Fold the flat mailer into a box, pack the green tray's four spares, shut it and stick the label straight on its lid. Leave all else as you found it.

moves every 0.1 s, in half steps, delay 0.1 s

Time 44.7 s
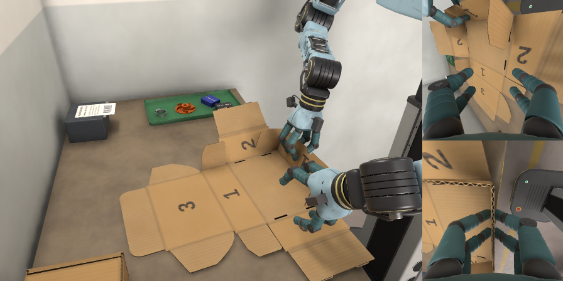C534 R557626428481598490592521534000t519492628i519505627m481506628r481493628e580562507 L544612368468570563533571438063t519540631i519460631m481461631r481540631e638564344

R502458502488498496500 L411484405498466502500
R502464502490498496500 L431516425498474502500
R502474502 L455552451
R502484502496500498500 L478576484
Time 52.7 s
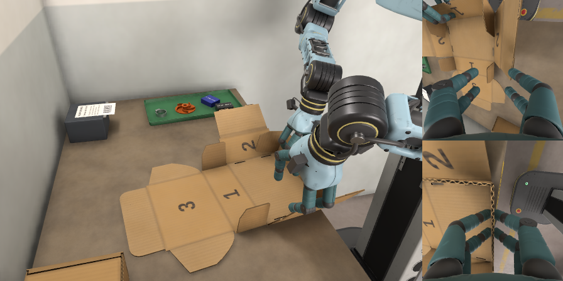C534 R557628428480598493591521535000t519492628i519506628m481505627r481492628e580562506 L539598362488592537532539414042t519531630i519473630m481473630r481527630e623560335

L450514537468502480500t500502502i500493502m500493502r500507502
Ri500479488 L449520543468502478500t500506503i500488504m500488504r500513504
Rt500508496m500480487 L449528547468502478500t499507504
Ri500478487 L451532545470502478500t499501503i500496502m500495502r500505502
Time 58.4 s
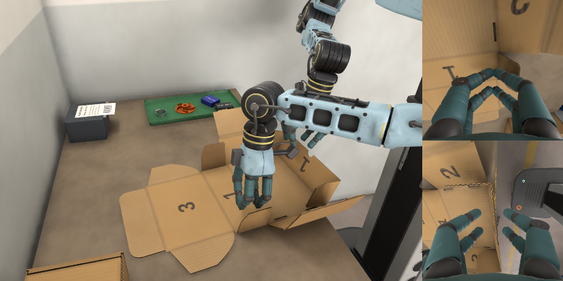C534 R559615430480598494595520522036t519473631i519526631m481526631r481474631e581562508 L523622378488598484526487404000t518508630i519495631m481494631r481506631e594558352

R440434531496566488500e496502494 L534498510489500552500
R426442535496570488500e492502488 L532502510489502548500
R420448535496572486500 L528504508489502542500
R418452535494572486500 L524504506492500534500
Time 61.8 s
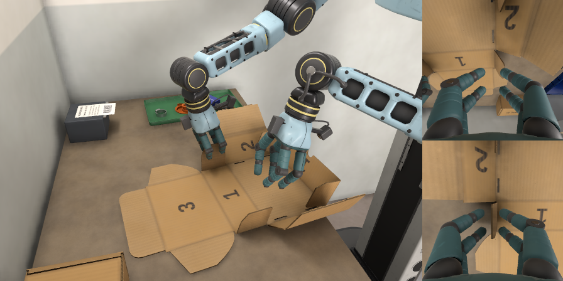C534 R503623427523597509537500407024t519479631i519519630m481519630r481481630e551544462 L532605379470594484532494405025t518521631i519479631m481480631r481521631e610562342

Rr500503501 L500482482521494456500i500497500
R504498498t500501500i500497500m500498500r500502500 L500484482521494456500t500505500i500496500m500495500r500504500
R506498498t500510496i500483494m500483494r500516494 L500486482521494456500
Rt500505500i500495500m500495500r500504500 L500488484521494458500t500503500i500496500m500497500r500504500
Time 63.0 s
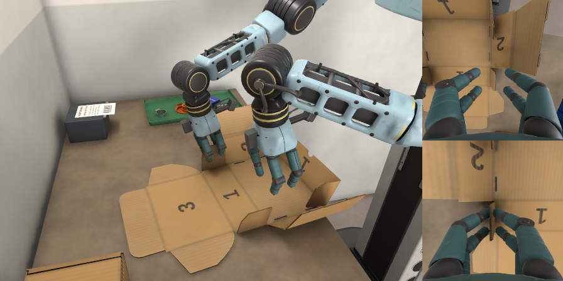C534 R503624426522597509537500407000t519491631i519507631m481512631r481487631e551543460 L533601374516598506536500407039t518528631i519472631m481473631r481528631e596557346

R516492508492500522500t500523485i500466474m500467477r500533477
R522490510488500532500m500471479r500529480
R528488512483500542500
R534488514481500548500e593574587
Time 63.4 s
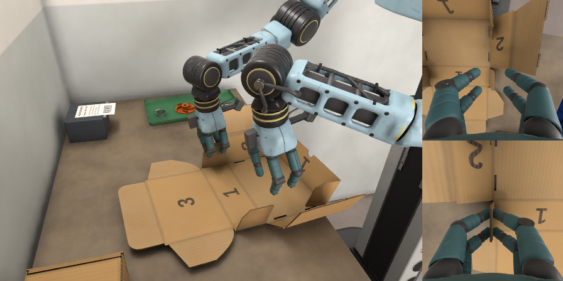C534 R505623427510599504536501407000t519493629i519505630m481506629r481493629e558553469 L533601374516599506536500407039t518528631i519472631m481473631r481528631e596557346

R536490514479500550500r500529480
R536494514479500552500
R536496512479500552500
R536500512479500554500
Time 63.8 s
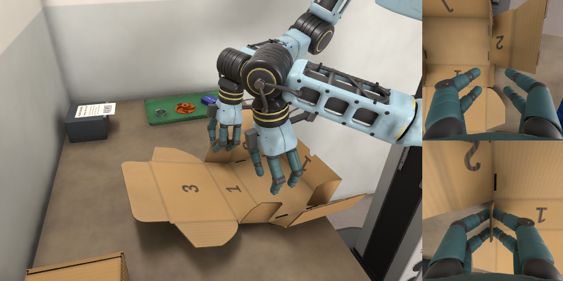C534 R509622429482598494536501407000t519493629i519505630m481506629r481493629e573564483 L533601374516599506536500407039t518528631i519472631m481473631r481528631e596557346

R532500512479500550500
R530502510481498546500
R524504508486498540500
R520504506488498532500
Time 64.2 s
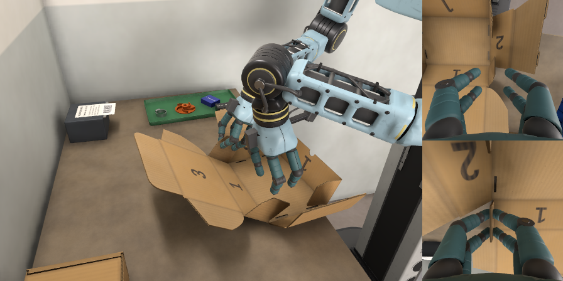C534 R514621430458589484536500407000t519493629i519505630m481506629r481493629e587567495 L533601374516599506536500407039t518528631i519472631m481473631r481528631e596557346

R514504504492500522500
hold
hold
hold
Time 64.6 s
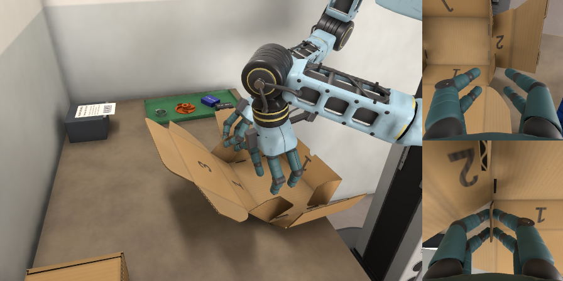C534 R515621431448583480536500407000t519493629i519505630m481506629r481493629e593567500 L533601374516599506536500407039t518528631i519472631m481473631r481528631e596557346

R500502500
hold
L502506500t500499500i500501500r500499500
L502520500
L502540502t500497499i500504499m500504499r500496499
L504558502500500498500t500492498i500513497m500513497r500487497
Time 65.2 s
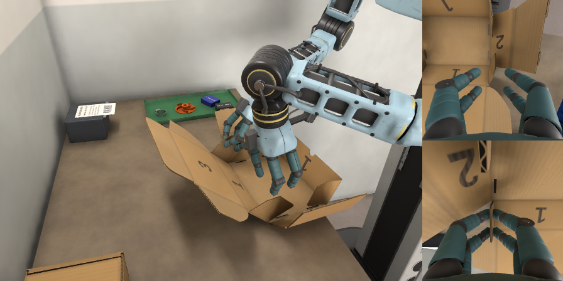C534 R516621431448583480536500407000t519493629i519505630m481505629r481493629e593567500 L533602374516599506536500407038t518527631i519473631m481473631r481527631e596557346

L504572502t500496499i500505499m500506499r500495499
L504578500500502498500t500489497i500517495m500517495r500483495
L504572500t500500501i500501500m500501500r500499500
L502558500t500496499i500507498m500507498r500493498
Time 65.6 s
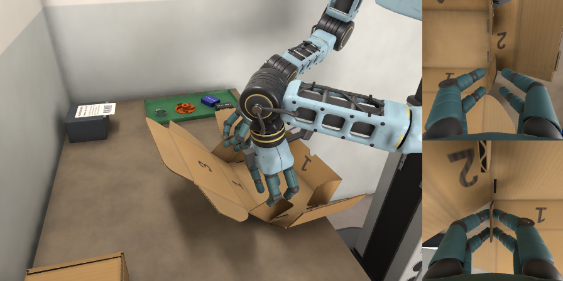C534 R516621431448583480536500407000t519493629i519505630m481505629r481493629e593567500 L533613374517598506536500407023t518521630i519481629m481482629r481519629e597558347

L502538502t500502502i500497502m500498502r500503502
Rt500521488i500468476 L500520502t500495499i500507499m500507499r500493499
L500508504t500499502i500498503m500497503r500502503
L500502504t500498500i500502500m500502500r500498500
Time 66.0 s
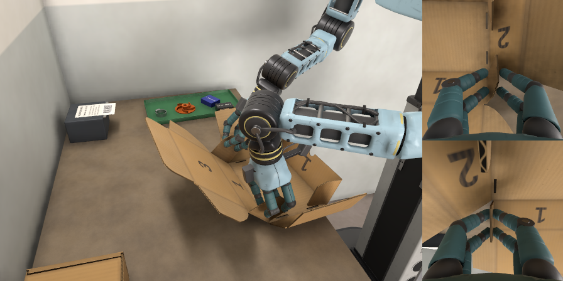C534 R516621431448583480536500407000t519493629i519505630m481505629r481493629e593567500 L533621374518598506536500407016t518518630i519486629m481486629r481514629e597559349

L500500504502500500500t500492498i500511496m500512496r500489496
L500498504t500482492i500525487m500526487r500474487
L500498504t500498501i500500502m500496502r500500502
L500498504t500500501i500499501m500505498r500499500
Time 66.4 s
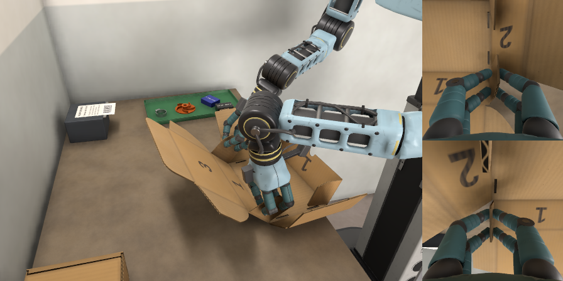C534 R515621431448583480536500407000t519493629i519505630m481506629r481493629e593567500 L533621375518598507535500406000t518511629i519495626m481492629r481506627e597559349

Rt500511495i500482490m500484491r500516491 L500498504t500491496i500512494m500519490r500485492
Rt500499500i500500499m500501500r500501500 L500500506t500481488i500526481m500531479r500472480
Rt500498500i500502500m500502500r500498500 Lt500481489i500525482
Rt500498500i500502500m500502500r500498500 Lt500483490i500524483r500473481
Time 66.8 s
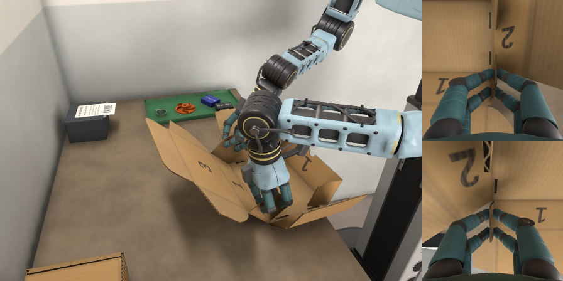C534 R515621431448583480536500407000t519492630i519506630m481506629r481492629e593567500 L533621375518598507535500406000t518509628i519496627m481493628r481506628e596559350

Lt500484491m500528481
Li500523484
Rt500497500i500503500m500503500r500497500
hold
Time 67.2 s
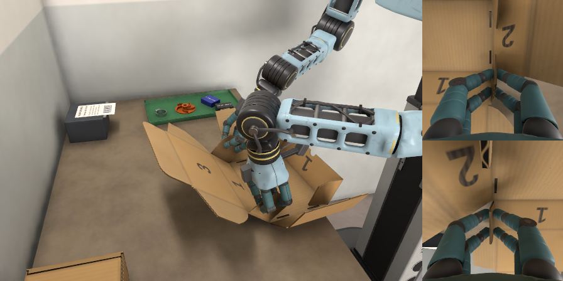C534 R515622431448583480536500407002t519490630i519508630m481508629r481490629e593567500 L533621376518598507536500407000t518509628i519496627m481493628r481506628e596559350

Ri500504500m500503500r500498500
Rt500498501i500505501m500504501r500498501
Rt500495501i500508501m500507501r500495501
Rt500495501m500507501r500494501
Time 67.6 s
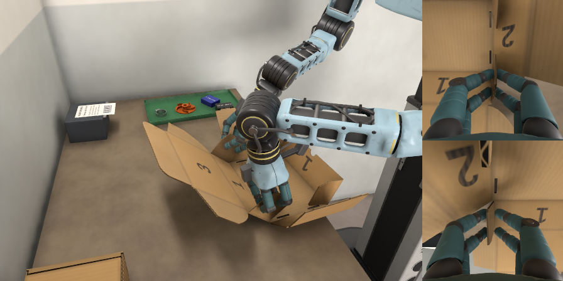C534 R515622431447583480536500407009t519487630i519512630m481512630r481487630e593567500 L533621376518598507536500407000t518509628i519496627m481493628r481506628e596559350

Rt500495501r500495501
Rm500503501
Rt500496500i500504500m500504500r500495500
Rr500496500
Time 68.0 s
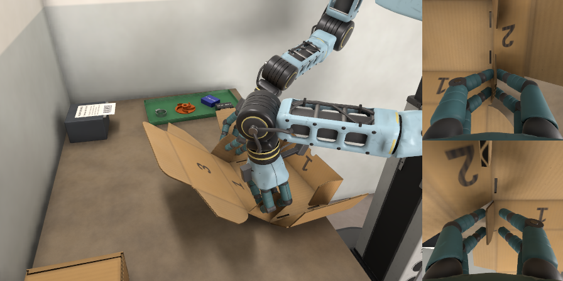C534 R515622431447583480536500407021t519481631i519518631m481518631r481482631e593567500 L533621376518598507536500407000t518509628i519496627m481493628r481506628e596559350

Rm500503500
Lt500484492m500528480r500472480
R502492500500500498500t500498500i500502500m500502500r500498500
R504478500502500496500
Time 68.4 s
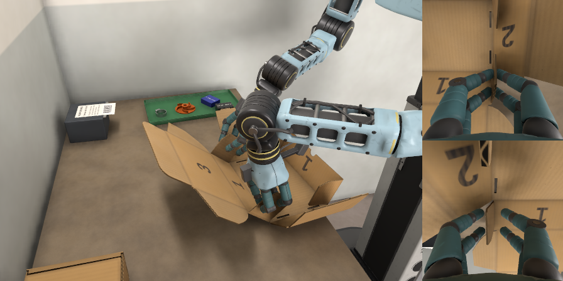C534 R515622431447583480536500407027t519478631i519521631m481521631r481478631e593567500 L533621376518598507536500407000t518509628i519496627m481493628r481506628e596559350

R508460502504500492500t500496500i500504500m500505500r500496500 L504498502498500504500
R510440502504500488500 L508498504496500510500
R520430506508502480500t500495500i500506500m500506500r500495500 L514500506492500520500
R534430510510502472500r500496500 L522500508488500532500
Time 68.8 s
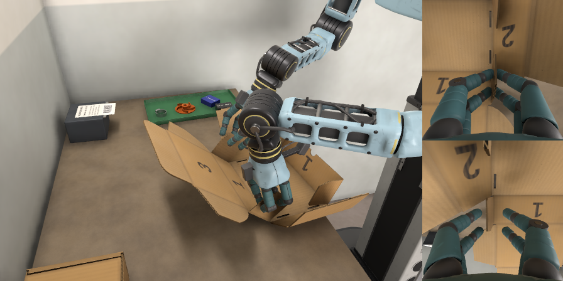C534 R516615431451585481536500407034t519474631i519525631m481525631r481475631e592567500 L533621376516599506535500406000t518509628i519496627m481493628r481506628e597559350

R552440521514502460500t500495500i500506500m500505500r500494500 L528502510483500544500
R572456529519500450500r500496500 L532504512481500550500
R578470533521500446500t500496500i500504500m500504500r500496500e486504478 L534508514481500554500
R570482531519500452500 L534510516481500554500
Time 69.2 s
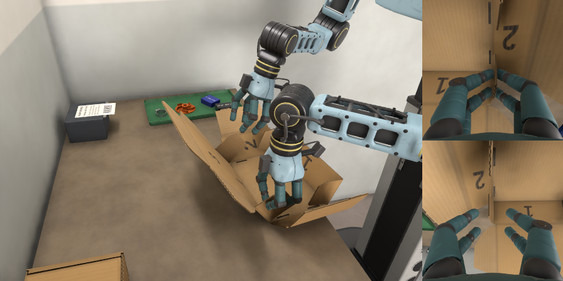C534 R525606435471595489535500406045t519470631i519531631m481530631r481470631e589567499 L537621377493600497536499407000t518509628i519496626m481493628r481506628e607562346

R550488521512500466500 L534512516479500556500
R528494512508500480500 L534516516479500556500
L530516514481500552500
L526516512485500544500
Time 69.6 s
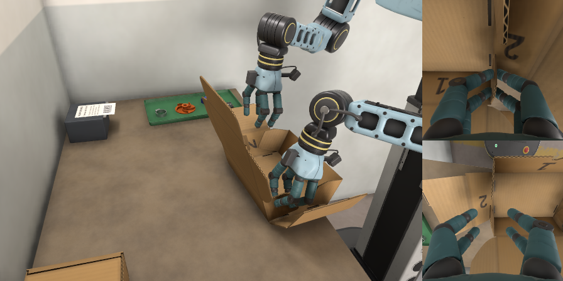C534 R533604438489599496535500406049t519468631i519532631m481532631r481468631e588567497 L541623379464592486536499407000t518509628i519496626m481493628r481506628e621564343

L520512510488502534500
L514510506492502524500
L508506504t500485492i500522485r500472479
L504504502498500508500
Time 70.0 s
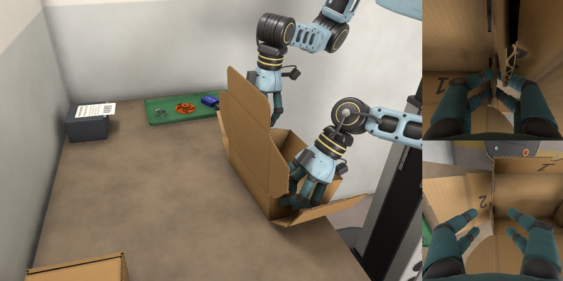C534 R533604438490599496535500406049t519468631i519532631m481532631r481468631e588567496 L544625381448583480535500406000t518509628i519496626m481493628r481506628e628564342

hold
hold
L502500500
hold
R502502502t500501500i500499500m500499500r500501500
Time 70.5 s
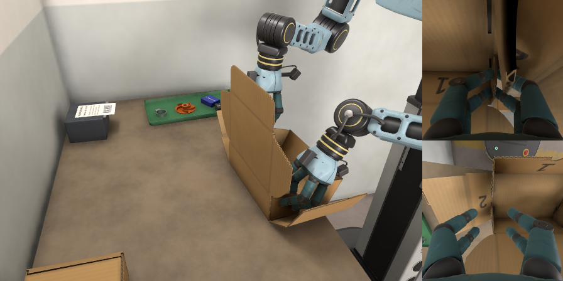C534 R533604438490599496535500406049t519468631i519532631m481532631r481468631e588567496 L544625381446582480535500406000t518509628i519496626m481493628r481506628e629564342

R502516502t500504499i500493499m500494499r500506499
R504532504t500504500i500496500m500496500r500504500
R504554504t500503500i500496500m500496500r500504500 Li500522486m500529479
R506568506t500504501i500497501m500497501r500503501
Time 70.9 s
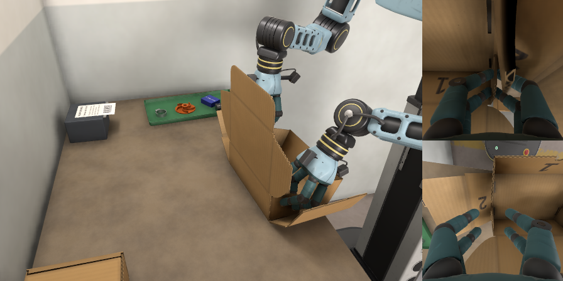C534 R533608438490599496535500406041t519471631i519528631m481529630r481472630e588567497 L544625381446582480535500406000t518509628i519496626m481493628r481506628e629564342

R506578506500502500500t500502500i500496500m500497500r500503500
R506578506t500506499i500490498m500491499r500509499
R504568506t500502500i500497500m500498500r500502500
R504554504t500505499i500493498m500493498r500507498
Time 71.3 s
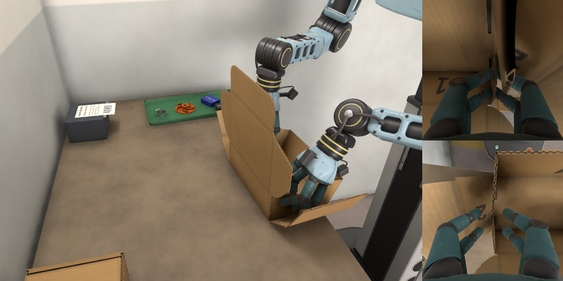C534 R534620439490599497535500406031t519475631i519522630m481523630r481477631e591567498 L544625381447582480535500406000t518509628i519496627m481493628r481506628e629564342

R504532502t500500501i500500501m500500501r500500501
R504516498t500503499i500495499m500495499r500506499
R504504496t500503501i500498501m500498501r500502501
Rt500504501i500497501m500497501r500504501
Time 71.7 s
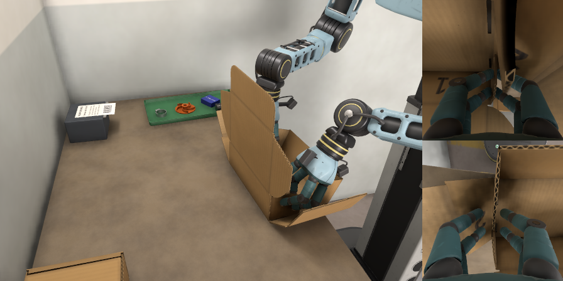C534 R534626439490599497535500406025t519478630i519519630m481520630r481480630e591568498 L544625381446582480535500406000t518509628i519496627m481493628r481506628e629564342

R502498496t500503501i500497501m500497501r500503501 Lt500485493r500471478
R502498496t500505500i500496500m500496500r500504500
Rt500506500i500495500m500495500r500505500
Rt500506500i500495500m500495500r500505500
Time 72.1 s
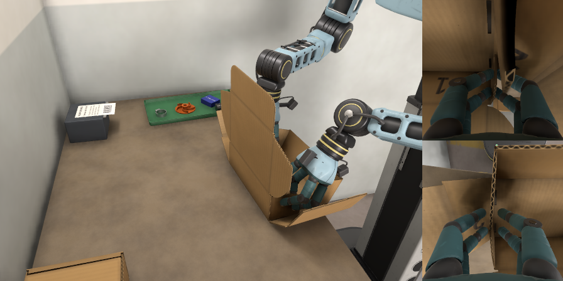C534 R535626439490599497534500406017t519483631i519516631m481517631r481484631e591568497 L544625381447582480535500406000t518509628i519496627m481493628r481506628e629564342

Rt500506500i500495500m500496500r500505500
Rt500506500i500495500m500495500r500505500
Rt500506500i500495500m500495500r500505500
Rt500506500i500495500m500495500r500505500
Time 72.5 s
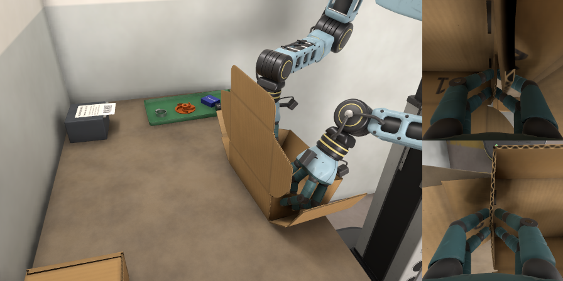C534 R535626439490599497534500406004t519490631i519510631m481511631r481489631e591568497 L544625381447582480535500406000t518509628i519496627m481493628r481506628e629564342

Rt500505500i500495500m500495500r500505500
Rt500501499i500500499m500495500r500502500
R502500500t500504498i500495497m500496498r500504498
Rt500507496i500489495m500492496r500509495
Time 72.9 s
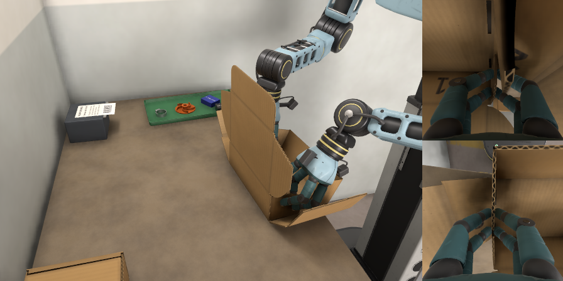C534 R535626439490599497534500406000t519492632i519509632m481508632r481492632e591568497 L544625381446582480535500406000t518509628i519496627m481493628r481506628e629564342

Rt500510495i500485493m500488493r500514492
hold
Rt500509496r500513494
hold
R500502498
R498506494
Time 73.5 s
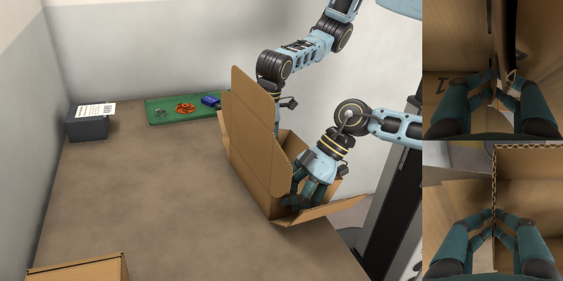C534 R535626439490599497534500406000t519494631i519508631m481507630r481493631e591568497 L544625381446582480535500406000t518509628i519496627m481493628r481506628e629564342

R494512492
R492518494
R490526496 Lt500486493m500529478r500471477
R488532498
